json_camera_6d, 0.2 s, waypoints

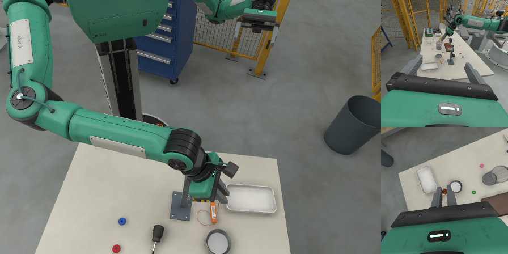R 87 180 687, 50 64 59, -26 76 -60, 13. L 212 -291 876, -28 87 -42, -96 -21 20, 110. Base. Camera 1752, 9 -60 -79
{"right": {"position": [0.087, 0.180, 0.687], "rotation": [0.825, -0.142, -0.547, -0.265, 0.757, -0.597], "gripper": 0.013}, "left": {"position": [0.212, -0.291, 0.876], "rotation": [-0.086, -0.453, -0.887, -0.957, -0.209, 0.199], "gripper": 0.110}, "base": [0.000, 0.000, 0.000]}

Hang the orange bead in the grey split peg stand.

{"right": {"position": [0.087, 0.180, 0.687], "rotation": [0.825, -0.142, -0.547, -0.265, 0.757, -0.597], "gripper": 0.008}, "left": {"position": [0.212, -0.291, 0.876], "rotation": [-0.086, -0.453, -0.888, -0.957, -0.209, 0.199], "gripper": 0.110}, "base": [0.000, 0.000, 0.000]}
